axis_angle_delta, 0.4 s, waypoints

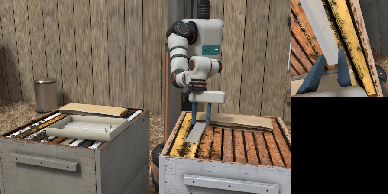R 492 -351 626, 12 -12 -98, -73 -68 -1, 39. Camera 1416 -1017 987, -87 43 -23, 45 90 0

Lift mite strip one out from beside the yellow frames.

position: 0.5 0.2 0.4; rotation: 0.01 0.02 -1.00 6.0; gripper: 3.1
